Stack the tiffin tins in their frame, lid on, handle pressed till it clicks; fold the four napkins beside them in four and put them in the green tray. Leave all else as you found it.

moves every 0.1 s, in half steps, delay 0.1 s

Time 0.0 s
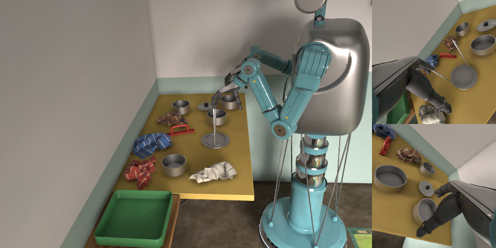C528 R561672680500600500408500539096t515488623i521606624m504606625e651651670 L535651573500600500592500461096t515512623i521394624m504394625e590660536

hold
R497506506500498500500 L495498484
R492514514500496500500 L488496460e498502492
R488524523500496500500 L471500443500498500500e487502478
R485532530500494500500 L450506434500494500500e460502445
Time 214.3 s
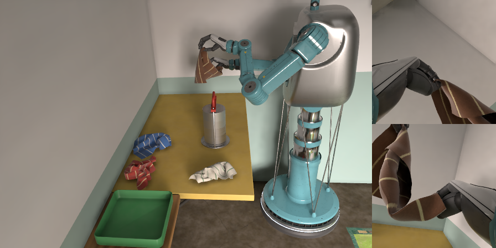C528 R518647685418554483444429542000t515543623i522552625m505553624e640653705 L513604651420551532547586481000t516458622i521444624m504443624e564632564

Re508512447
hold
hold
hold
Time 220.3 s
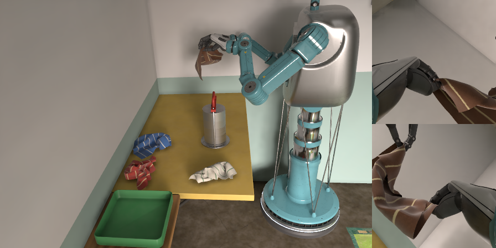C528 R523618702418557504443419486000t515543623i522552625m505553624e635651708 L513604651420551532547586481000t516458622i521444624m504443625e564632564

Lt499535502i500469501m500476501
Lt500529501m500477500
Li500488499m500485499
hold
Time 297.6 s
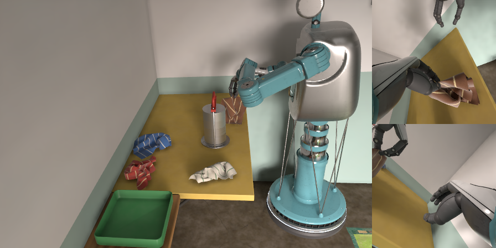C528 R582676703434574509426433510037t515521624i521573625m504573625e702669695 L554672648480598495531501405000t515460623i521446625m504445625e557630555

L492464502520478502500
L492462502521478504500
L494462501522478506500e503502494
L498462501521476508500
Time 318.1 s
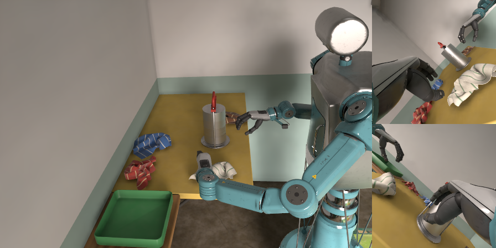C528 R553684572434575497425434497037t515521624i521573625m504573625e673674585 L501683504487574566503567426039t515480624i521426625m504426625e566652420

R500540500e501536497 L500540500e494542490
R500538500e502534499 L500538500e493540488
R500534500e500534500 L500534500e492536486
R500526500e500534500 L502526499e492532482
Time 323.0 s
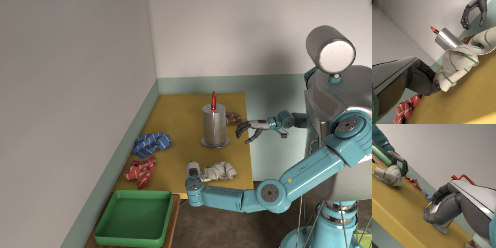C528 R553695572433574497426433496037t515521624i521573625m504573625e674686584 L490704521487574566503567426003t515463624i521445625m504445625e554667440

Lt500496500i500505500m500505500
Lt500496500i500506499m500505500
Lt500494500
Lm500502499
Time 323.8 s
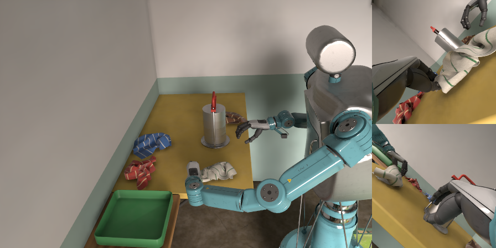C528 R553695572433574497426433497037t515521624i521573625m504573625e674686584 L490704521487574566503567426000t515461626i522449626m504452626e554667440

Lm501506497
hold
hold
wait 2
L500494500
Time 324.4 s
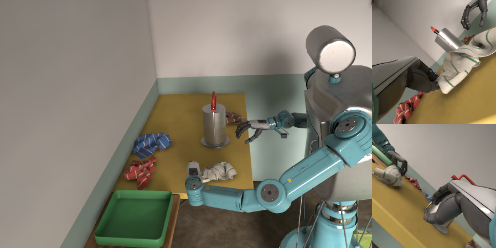C528 R553695572433574497426433497037t515521624i521573625m504573625e674686584 L490703521487574566503567426000t515460625i524452625m504453626e554667440

L501484502
L503474501
L504470500
L503466498
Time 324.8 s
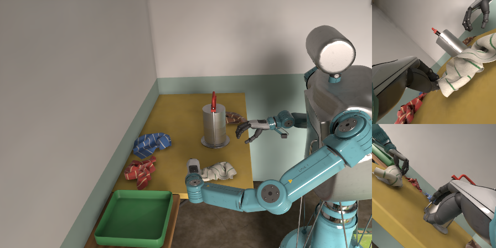C528 R553695572433574497426433497037t515521624i521573625m504573625e674686584 L491700521487574566503567426000t515460625i524452625m504453626e554666438

L504460500
L508450498503494501500
L514442496504486500500
L518440494506482499500
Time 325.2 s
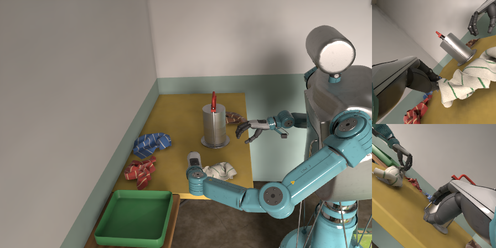C528 R553695573433574497426433497037t515521624i521573625m504573625e674686585 L492690521485573566505568427000t515460625i524452625m504453626e554664432

L518440492507478500500
L517440493507476500500
L517438493507476500500
L515434494509478499500
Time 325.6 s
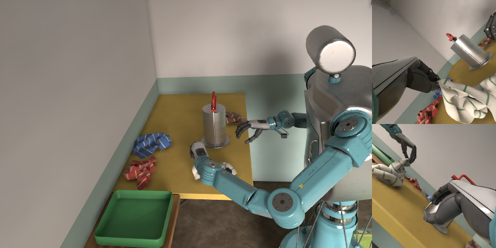C528 R553695572433574497426433496037t515521624i521573625m504573625e674686585 L495677520474570566517571431000t515460625i524452625m504453625e557659419

L515430494509478499500
L515428494509478499500
L514426492510478501500
L510428489510478501500
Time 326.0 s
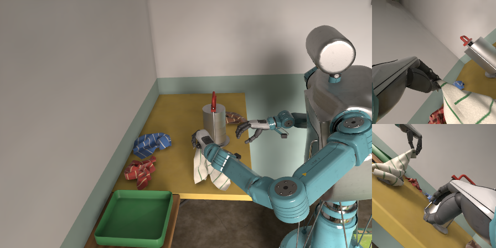C528 R553695572433574497426433497037t515521624i521573625m504573625e674686584 L498662518463566565528575440000t515460625i524452625m504453625e555642410

L509432488509478499500
L506446490506482499500
L503462494504488500500
L501480497
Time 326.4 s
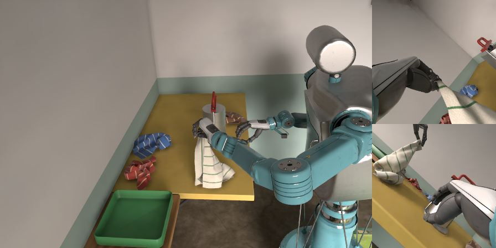C528 R553695572433574497426433497037t515521624i521573625m504573625e674686584 L499648516454562563536578450000t515460625i524452625m504453625e554624407

L500492500502498499500
hold
hold
hold
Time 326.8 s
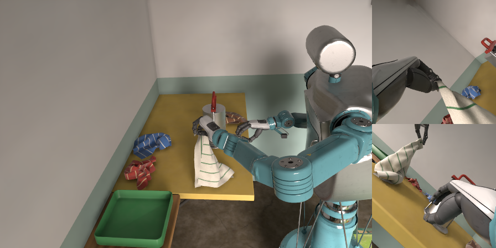C528 R553695572433574497426433497037t515521624i521573625m504573625e674686584 L499647516453562563537579451000t515460625i524452625m504453625e554622406

hold
hold
hold
R500498500 L502496499
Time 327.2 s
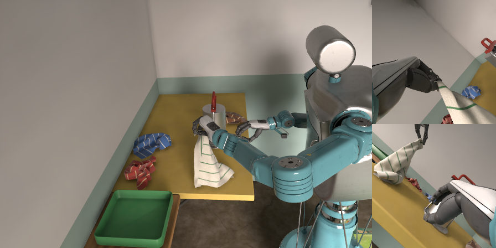C528 R553695572433574497426433497037t515521624i521573625m504573625e674686584 L499647516453562563537579451000t515460625i524452625m504453625e554622407

R500488500e500492500 L502486499e505510497
R500474500e500480500 L502474499501500502500e511516496
R502462499e500470500 L502462499e515508498
R502454499e500466500 L502452499e514496501
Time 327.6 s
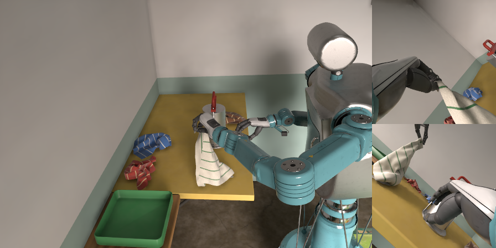C528 R553691572433574497426433496037t515521624i521573625m504573625e674684585 L500642516453561563537579451000t515460625i524452625m504453625e556623406

R500444500e497466502 L500444500e513484502
R498450501e498466501 L501450502e512478505
R500454500e498464501 L500454500e512476505
R500458500e500462500 L500458500e512474505
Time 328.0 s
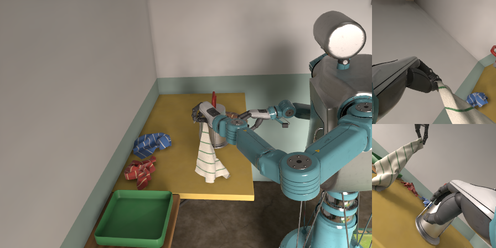C528 R553680572433574497426433497037t515521624i521573625m504573625e673676585 L500631516453561563537579451000t515460625i524452625m504453625e559620406

R500456500e501462502 L500454500e510470506
R500456500e500462500 L500456500e510470506
R500458500e500462500 L500458500e510470506
R500458500e500462500 L500458500e509470507
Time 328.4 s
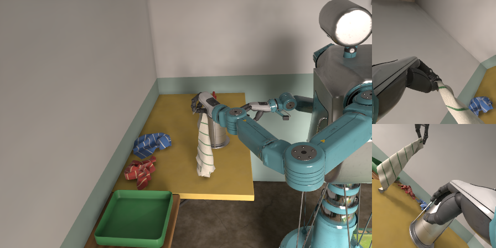C528 R553671572433574497426433497037t515521624i521573625m504573625e673668585 L500622516453561563537579451000t515460625i524452625m504453625e561613407

R500456500e499462503 L498458501e508468505
R500458500e499462503 L498460501e508470505
R500462500e500462500 L500462500e508472505
R500464500e500462500 L500464500e508472505
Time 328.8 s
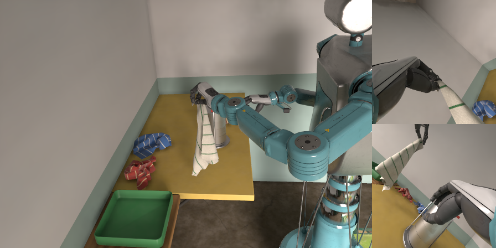C528 R553662572433574497426433497037t515521624i521573625m504573625e673660585 L500613516453561563537579451000t515460625i524452625m504453625e563607408

R500468500e502462499 L499468498e509476507
R500478500e503466498 L497480499e509486507
R500490500e502480499 Le506500506
hold
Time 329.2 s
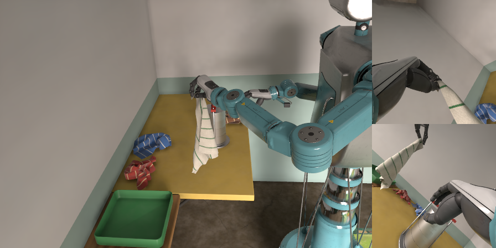C528 R553656572433574497426433497037t515521624i521573625m504573625e673652585 L499607516453561563537579451000t515460625i524452625m504453625e565602409

hold
hold
R500498500
hold
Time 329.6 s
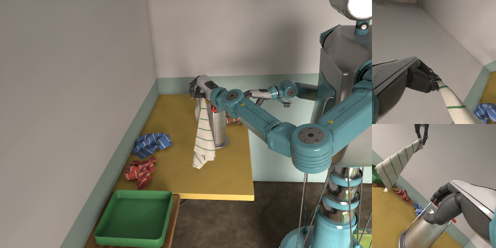C528 R553656572433574497426433497037t515521624i521573625m504573625e673651585 L499607516453561563537579451000t515460625i524452625m504453625e565603410

L500498500
hold
hold
hold
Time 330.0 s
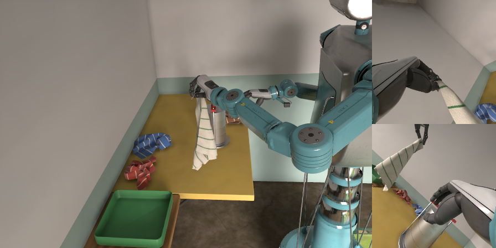C528 R553656572433574497426433497037t515521624i521573625m504573625e673651585 L499607516453561563537579451000t515460625i524452625m504453625e565602410

hold
hold
hold
hold
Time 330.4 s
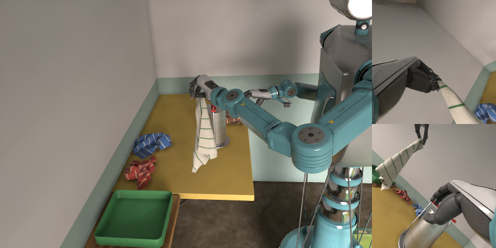C528 R553656572433574497426433497037t515521624i521573625m504573625e673651585 L499607516453561563537579451000t515460625i524452625m504453625e565602410

hold
hold
hold
hold
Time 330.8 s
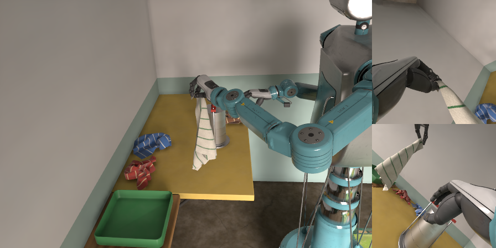C528 R553656572433574497426433497037t515521624i521573625m504573625e673651585 L499607516453561563537579451000t515460625i524452625m504453625e565602410

hold
hold
hold
hold
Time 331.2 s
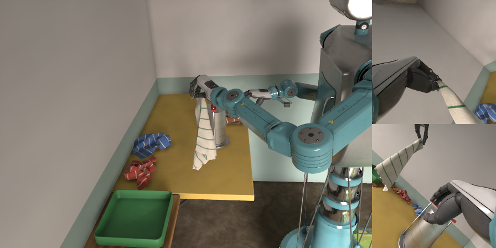C528 R553656572433574497426433497037t515521624i521573625m504573625e673651585 L499607516453561563537579451000t515460625i524452625m504453625e565602410

hold
hold
hold
hold
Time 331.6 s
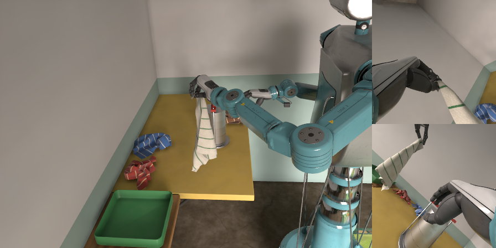C528 R553656572433574497426433497037t515521624i521573625m504573625e673651585 L499607516453561563537579451000t515460625i524452625m504453625e565602410

hold
hold
hold
hold
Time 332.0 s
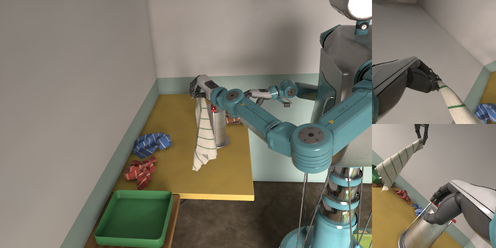C528 R553656572433574497426433497037t515521624i521573625m504573625e673651585 L499607516453561563537579451000t515460625i524452625m504453625e565602410

hold
hold
hold
hold
hold
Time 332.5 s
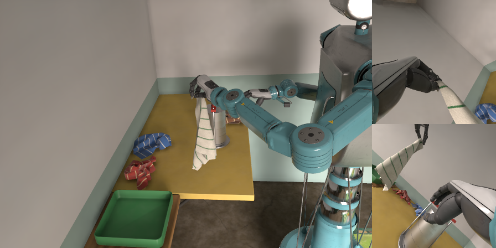C528 R553656572433574497426433497037t515521624i521573625m504573625e673651585 L499607516453561563537579451000t515460625i524452625m504453625e565602410

hold
hold
hold
hold
hold
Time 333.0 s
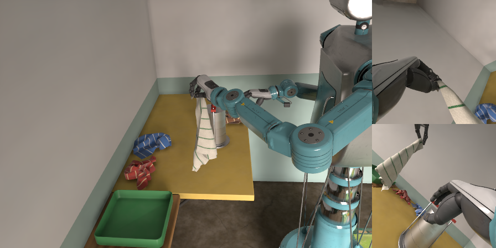C528 R553656572433574497426433497037t515521624i521573625m504573625e673651585 L499607516453561563537579451000t515460625i524452625m504453625e565602410

hold
hold
hold
hold
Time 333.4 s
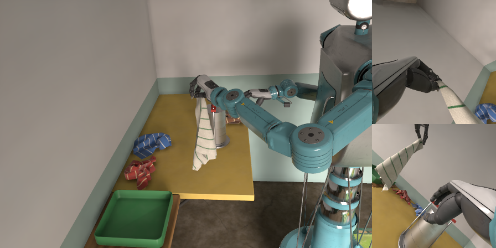C528 R553656572433574497426433497037t515521624i521573625m504573625e673651585 L499607516453561563537579451000t515460625i524452625m504453625e565602410

hold
hold
hold
hold
hold
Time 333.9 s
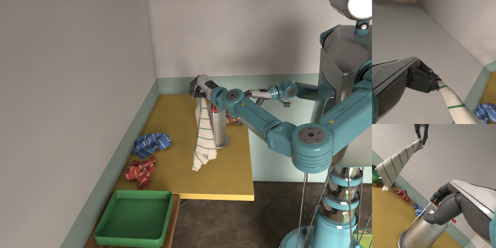C528 R553656572433574497426433497037t515521624i521573625m504573625e673651585 L499607516453561563537579451000t515460625i524452625m504453625e565602410

hold
hold
hold
hold
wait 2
